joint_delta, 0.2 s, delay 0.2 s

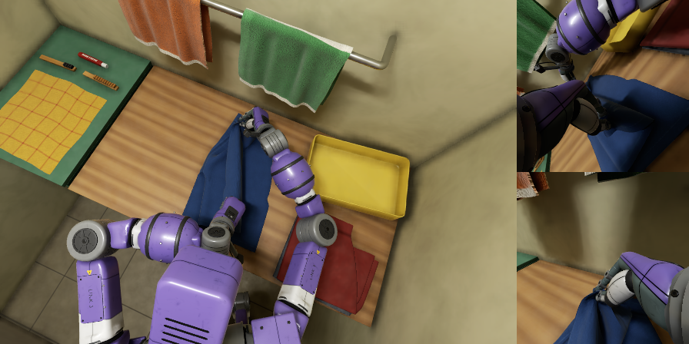R joints 109 38 -55 69 56 -51 62, 780 -210 94, 33 53 -78, 90 -42 10, 0, tips 14 37 125, 22 51 126, 2 49 125, -13 47 121. L joints 136 7 -84 114 61 -91 58, 452 -116 109, 21 23 -95, -74 68 0, 0, tips 16 -36 125, 22 -51 126, 7 -52 126, -12 -47 122. Torso joints 255. Base. Camera 278 -135 987, 32 -10 -94, -16 -99 5

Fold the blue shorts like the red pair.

R472499521473560539456500t506540478i496475487m503490494 L492488468508462492510499t505460478i496524488m497513493r500500500 B500500500
